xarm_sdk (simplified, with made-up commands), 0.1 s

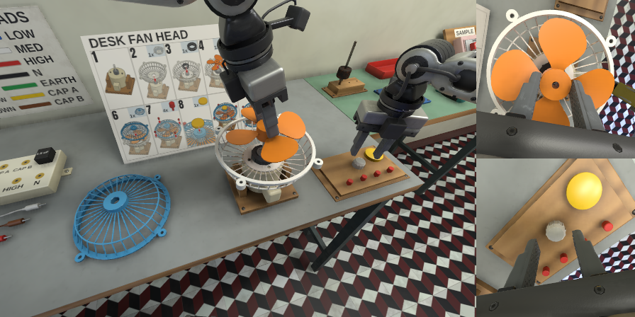R 482 -288 63, 0 0 -100, -16 -99 0, 42. L 419 -35 189, 11 -29 -95, -93 -36 0, 37. Base. Head 2 47. Camera 120 3 414, 68 3 -73, 4 -100 0
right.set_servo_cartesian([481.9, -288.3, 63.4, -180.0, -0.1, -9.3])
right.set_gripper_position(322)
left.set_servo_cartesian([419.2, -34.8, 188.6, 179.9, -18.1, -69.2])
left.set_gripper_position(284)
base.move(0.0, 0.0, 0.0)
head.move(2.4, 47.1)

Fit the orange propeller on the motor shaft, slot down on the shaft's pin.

left.set_servo_cartesian([419.2, -34.9, 174.2, 179.9, -18.0, -69.2])
left.set_gripper_position(9)
base.move(-0.1, 0.0, 0.0)
head.move(2.2, 47.0)
